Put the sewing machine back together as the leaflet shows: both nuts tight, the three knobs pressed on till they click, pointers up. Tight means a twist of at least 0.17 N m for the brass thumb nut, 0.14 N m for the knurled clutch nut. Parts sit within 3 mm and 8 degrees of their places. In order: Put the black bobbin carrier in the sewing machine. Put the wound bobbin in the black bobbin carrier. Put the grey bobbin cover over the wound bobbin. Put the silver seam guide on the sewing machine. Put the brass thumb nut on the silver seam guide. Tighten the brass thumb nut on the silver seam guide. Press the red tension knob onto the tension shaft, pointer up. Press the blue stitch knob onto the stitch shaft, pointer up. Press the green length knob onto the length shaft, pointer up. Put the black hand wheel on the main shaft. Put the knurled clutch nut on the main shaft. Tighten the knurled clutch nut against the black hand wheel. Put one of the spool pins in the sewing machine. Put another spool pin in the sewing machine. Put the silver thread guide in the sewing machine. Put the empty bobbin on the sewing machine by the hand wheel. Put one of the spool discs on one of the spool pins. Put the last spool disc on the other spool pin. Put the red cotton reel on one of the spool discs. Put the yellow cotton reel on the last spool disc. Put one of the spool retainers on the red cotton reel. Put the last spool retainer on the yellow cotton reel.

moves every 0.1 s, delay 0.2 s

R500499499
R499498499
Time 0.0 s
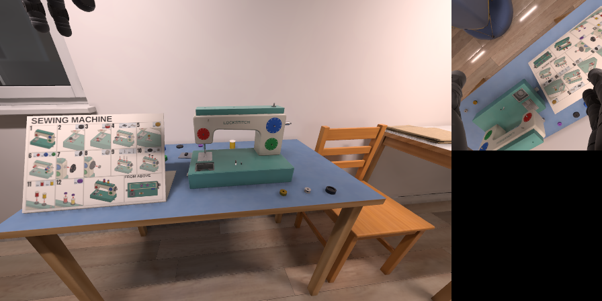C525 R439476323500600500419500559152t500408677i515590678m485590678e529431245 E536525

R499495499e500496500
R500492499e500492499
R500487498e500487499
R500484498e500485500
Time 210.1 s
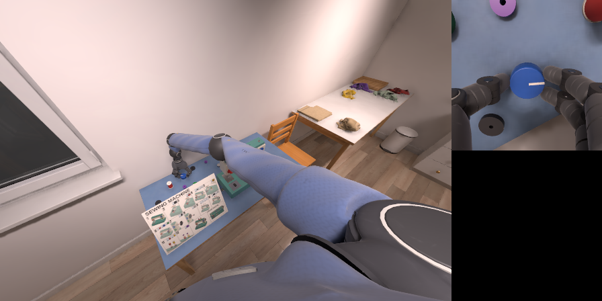C546 R418746425500600501400500508040t500468677i515530678m485530678e497614365 E480545

R500496498t500523492
R500494498t500523492i500481495m500481494
R500492498
R500490498
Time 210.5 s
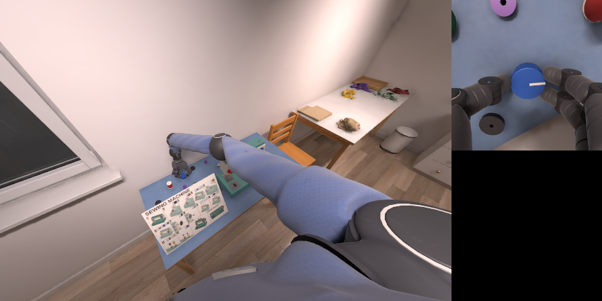C546 R418745425500600501400500508037t500470676i515529678m485529678e498613366 E480545

R501489498
R501488498
R501489499
R499493499
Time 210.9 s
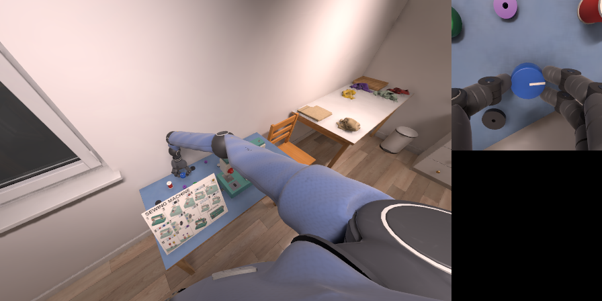C546 R418741425500600501400500508037t500470676i515529678m485529678e501612368 E480545

hold
hold
R500498498
R501496498
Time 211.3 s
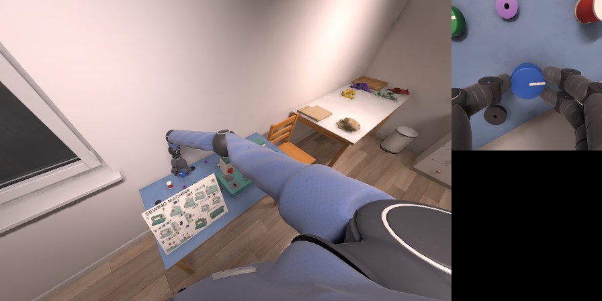C546 R418740425500600501400500508037t500470676i515529678m485529678e501611369 E480545

R503488498
R507477499
R515466500501500501500
R522458500502500502500e544483523
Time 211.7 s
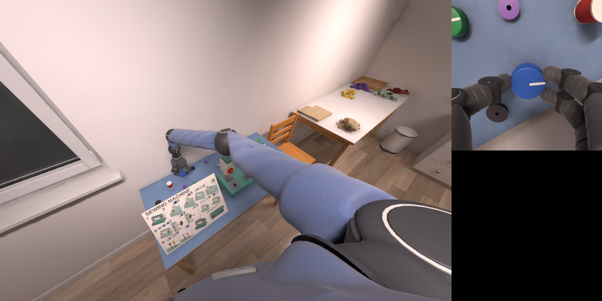C546 R419735425500600501400500508037t500470676i515529678m485529678e506609372 E480545

R530452500503500502500e555479524
R534448501504500503500
R539448501505500504500
R540447502506500505500e565467518
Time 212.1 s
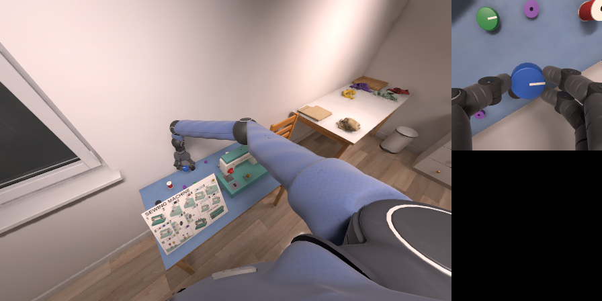C546 R431716425496600507400496508037t500470676i515529678m485529678e531601382 E480545

R543449503507501505500e567464514
R544449503507502506500
R545453502508504508500e573489498
R545455504510505509500e576494492
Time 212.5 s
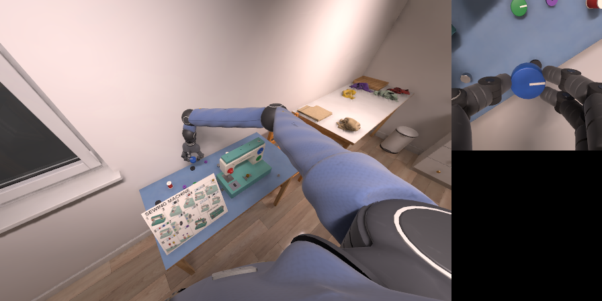C546 R448694427488598519401486508037t500470676i515529678m485529678e561589388 E480545

R546460505511507511500e577495486
R545465504511508512500e578496481
R546470502511509513500e579498475
R546476501510509515500
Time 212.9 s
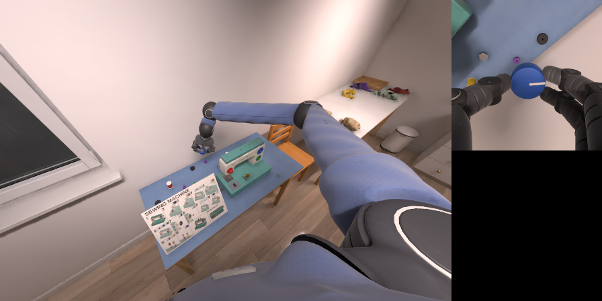C546 R467676430476590536406470514037t500470676i515529678m485529678e594585382 E480545

R547479500510509515500
R548485498509509515500
R549488496509509516500e577502450
R551490495509508516500e575499445
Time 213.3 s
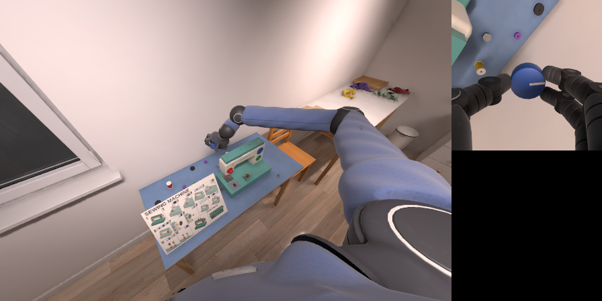C546 R487667430465578552417449521037t500470676i515529678m485529678e625586368 E480545

R553492493508507516500e570495442
R555495492508507516500e563492441
R559497492508507517500e559488439
R564500491508507519500e553484440
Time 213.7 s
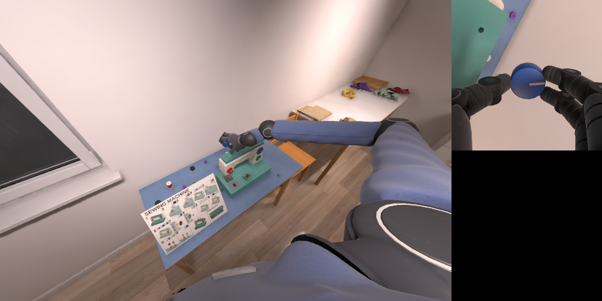C546 R509664428456563564433429523037t500470676i515529678m485529678e652584346 E480545

R567504490507506519500
R568507491507506519500
R567512492508506520500
R565518494508505520500
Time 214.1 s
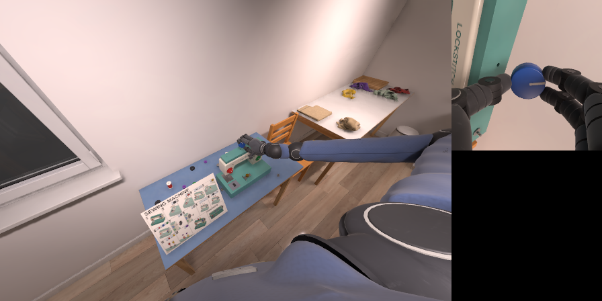C546 R536665425448544573456413522037t500470676i515529678m485529678e671577323 E480545

R562527497507504520500
R558534501506504520500
R550543506506504520500
R542549511506503519500e479552514
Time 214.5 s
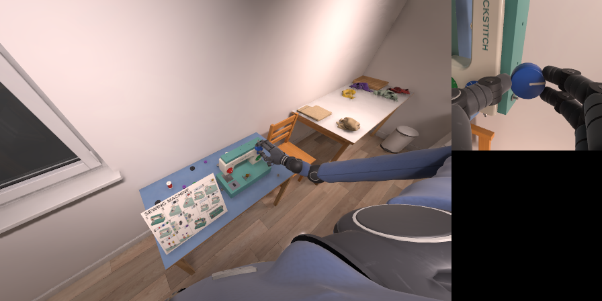C545 R562675425443522580485402516037t500470676i515529678m485529678e675578316 E480545

R529550514505502516500e473557517
R517543518504502513500
R505531518503502509500
R498519515
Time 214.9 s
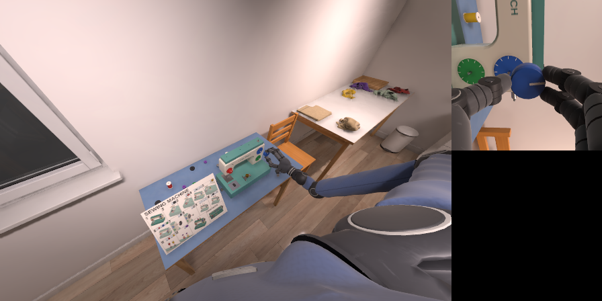C546 R575695431442503581509401510037t500470676i515529678m485529678e665599321 E480545

R497507509501501502500
R499501502500501501500
R499499499
hold
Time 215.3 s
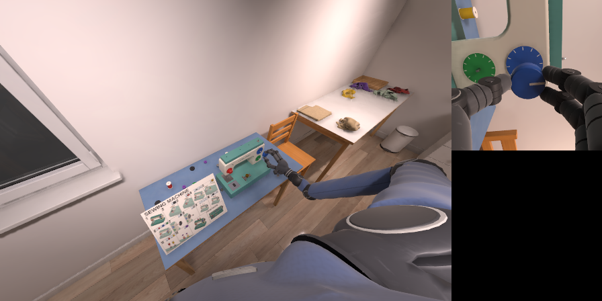C546 R575700436442499582514401509037t500470676i515529678m485529678e661607323 E480545

hold
hold
hold
R499498500
hold
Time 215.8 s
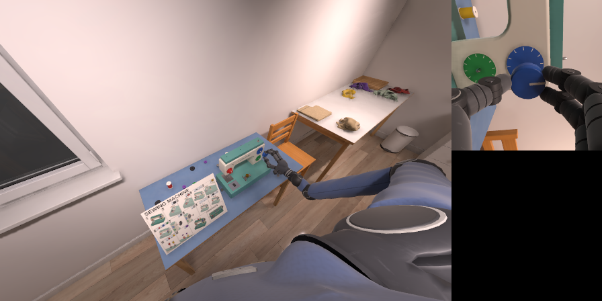C546 R575700436443499582514401509037t500470676i515529678m485529678e661607323 E480545

hold
hold
R493499500
R488500502501500499500
R488500504t500522493i500481494m500481494
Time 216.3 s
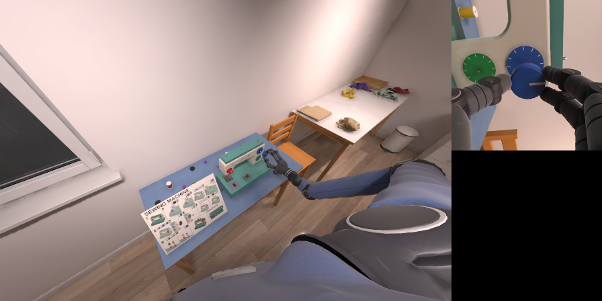C546 R574700437443499582514401509037t500470676i515529678m485529678e660608324 E480545

R492499505
R495498504
R496498502
R497498502
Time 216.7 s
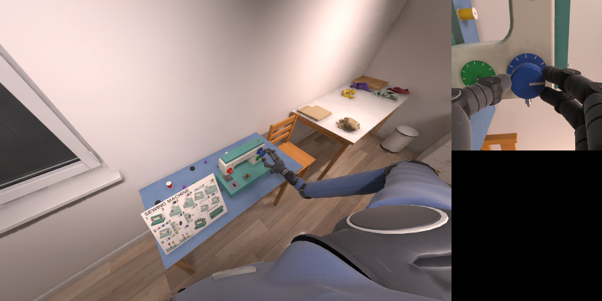C546 R570701439443499582513401508037t500469676i515529678m485529678e659610325 E480545

R497498502
R497498502
R496498502
hold
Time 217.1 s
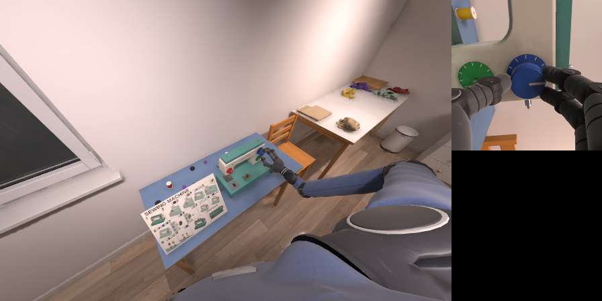C546 R569701440443499582513401508037t500469676i515529678m485529678e658610325 E480545

hold
hold
hold
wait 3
R498498500t500525491i500479492m500479493
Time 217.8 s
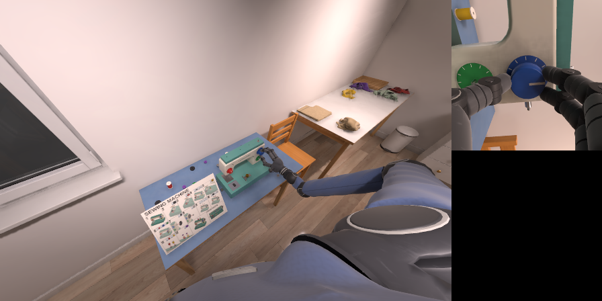C546 R569701441443499582513401508037t500469676i515529678m485529678e658610326 E480545

R497498502t500526491i500478492m500478493
R496498503
R495498504
R496498504
R495498504
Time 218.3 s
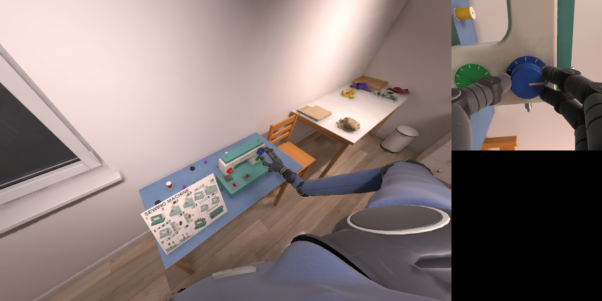C546 R568701442443499582513401508036t500469676i515528678m485528678e657611326 E480545

R494498506
R493498508
Rt500527490i500480494m500479493
hold
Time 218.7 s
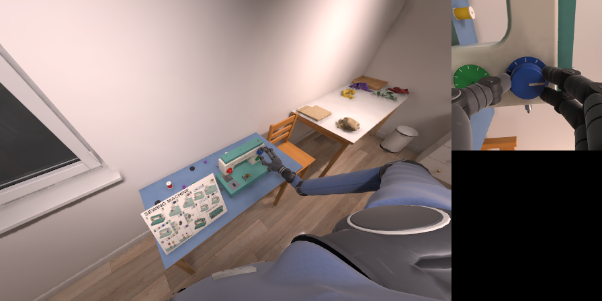C545 R567701443443499582513401508036t500469676i515528677m485528678e656611327 E480545

hold
R496498503e497500505
R498498500
R500498497
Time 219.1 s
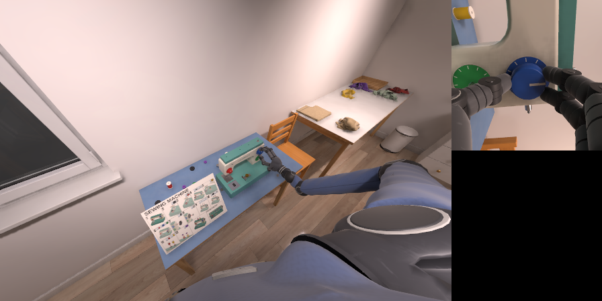C545 R567701444443499582513401508036t500470676i515529677m485529678e656611328 E480545

R501498495
R501498495
hold
hold
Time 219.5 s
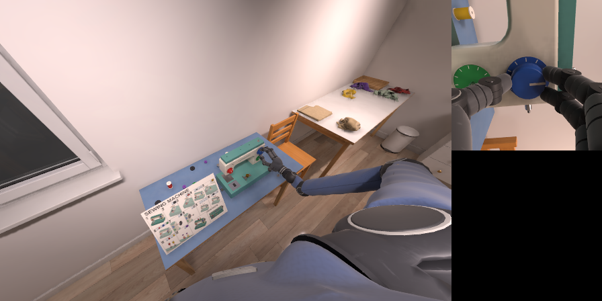C546 R568700442443499582513401508036t500470676i515529678m485529678e657610326 E480545

R499498497t500514496i500489497m500489497
R498498498t500501500i500501500m500500501
Rt500499500i500502500m500502500
R500498497t500498500i500503500m500503500
R506498489t500497499i500503499m500503499
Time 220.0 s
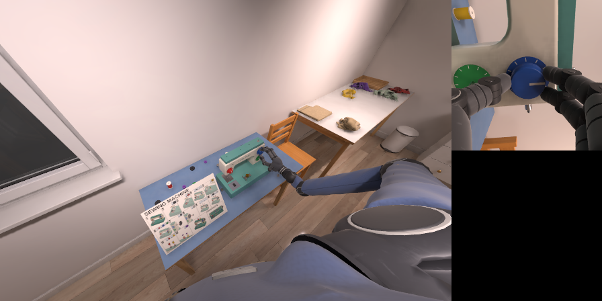C546 R568700442443499582513401508040t500468676i515531678m485531679e657610327 E480545

R512498481t500492500i500508500m500508500
R516498476t500491500i500509500m500509500
R516499476
R510498484
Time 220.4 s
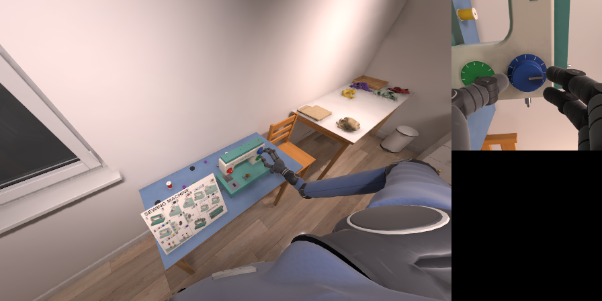C546 R572700436443500582513401508054t500461676i515537678m485537678e660608323 E480545

hold
hold
hold
hold
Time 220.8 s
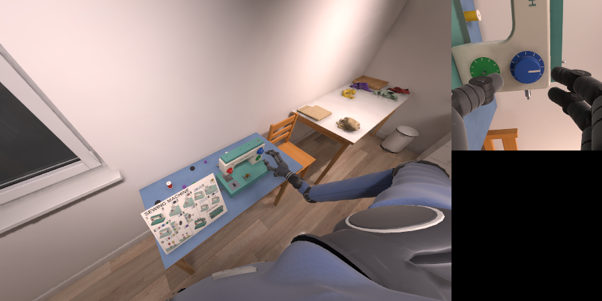C546 R575700432443499582513401508060t500458676i515541678m485541678e662607322 E480545

hold
R502492490500500499500m500499500
R502484482499500498500t500507499i500495499m500494499
R496470477497500497500t500503501i500497501m500497500
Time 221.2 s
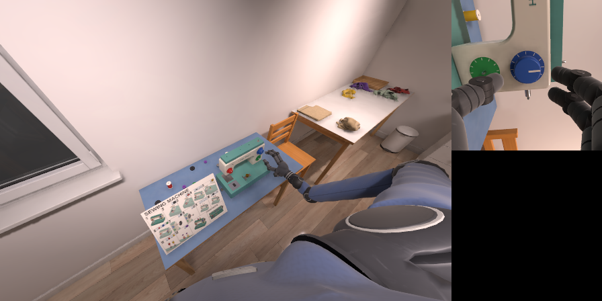C546 R575699431443500582512401508060t500458676i515541678m485541678e663606321 E480545

R485458477495500496500t500506499i500495499m500495499e521456492
R473449479493499494500t500516497i500487498m500487498e521449492
R463446481492499492500t500503500i500498500m500498500
R454449484491499491500t500495501i500503501m500503501
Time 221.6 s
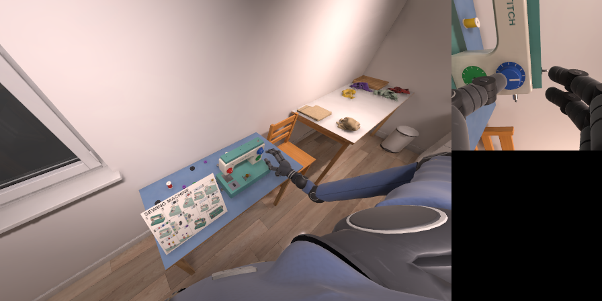C546 R569684422444509582506401515045t500467675i515534677m485534677e671588318 E480545

R447454486489498491500
R441463489488498491500t500495501i500503501
R437471492488498490500
R433480494488498489500
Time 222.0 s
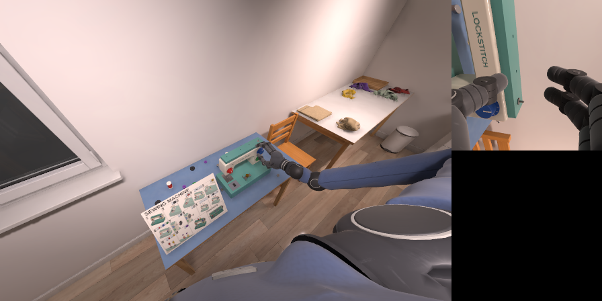C545 R548666417446529579493405530051t500462676i515536678m485536678e675576316 E480545

R433486496488498489500e479512532
R437493496488498490500e473513539
R441496497488498490500
R446501497489499490500
